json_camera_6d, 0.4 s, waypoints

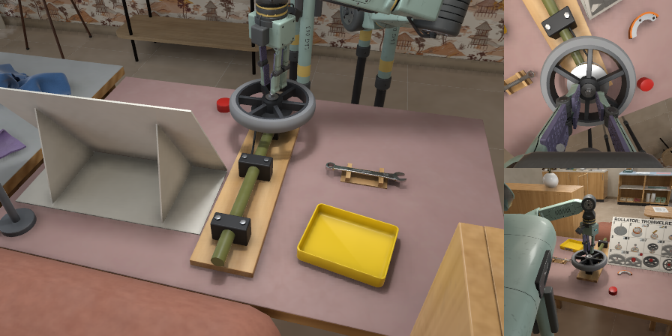R 44 -196 959, 3 75 66, -74 -43 52, 26. Base. Camera 1459, -3 -75 -66
{"arm": {"position": [0.044, -0.196, 0.959], "rotation": [-0.668, 0.508, -0.543, -0.743, -0.426, 0.516], "gripper": 0.026}, "base": [0.000, 0.000, 0.000]}

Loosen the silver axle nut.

{"arm": {"position": [0.043, -0.182, 0.972], "rotation": [-0.258, 0.643, -0.721, -0.966, -0.148, 0.213], "gripper": 0.022}, "base": [0.000, 0.000, 0.000]}
